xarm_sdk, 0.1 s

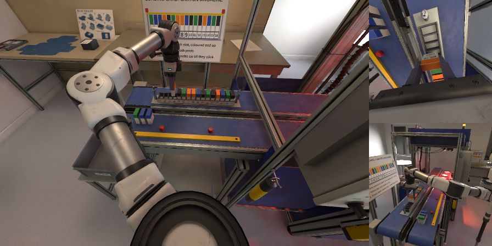R 832 111 1010, -1 0 -100, 100 1 -1, 43. Base. Camera 249 6 1395, 66 5 -75, 8 -100 0
arm.set_servo_cartesian([831.5, 110.7, 1009.6, -179.6, 0.0, 90.8])
arm.set_gripper_position(334)
base.move(0.0, 0.0, 0.0)

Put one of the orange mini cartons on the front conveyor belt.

arm.set_servo_cartesian([793.0, 127.6, 1015.6, -179.6, -0.4, 90.8])
arm.set_gripper_position(289)
